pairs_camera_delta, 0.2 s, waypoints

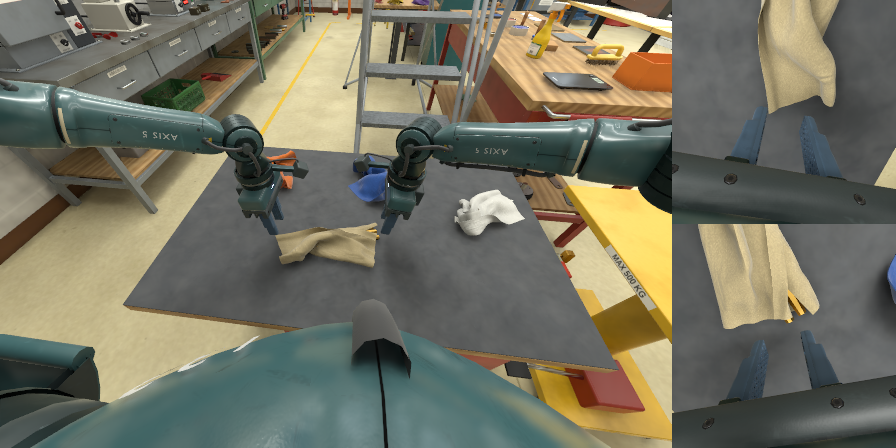R 115 -5 573, -11 64 76, 13 -75 65, 35. L -137 -4 567, 10 66 75, -12 75 -65, 35. Base. Head 7 49. Camera 1306, 0 -66 -75

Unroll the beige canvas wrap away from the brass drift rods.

R: position x=-18 y=+14 z=+20 rotation rx=-0.4 ry=+0.1 rz=+0.4 | L: position x=+2 y=+22 z=+30 rotation rx=+0.2 ry=+0.0 rz=-0.2 grip=-5 | base forward=+0 left=+0 turn_left=+0.0
